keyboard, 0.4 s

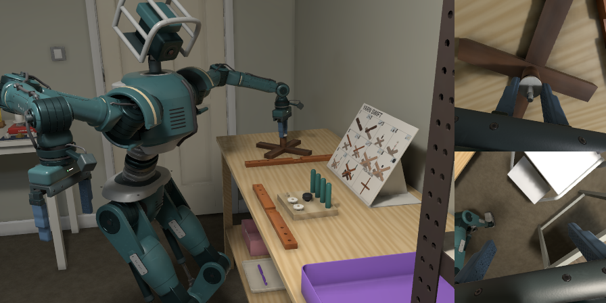R -322 384 794, 0 100 0, -36 0 -93, 110. L 243 575 2039, 4 100 0, -50 2 -87, 33. Base. Camera 659, -1 31 95, 100 3 0

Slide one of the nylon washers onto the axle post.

L> f9 x6
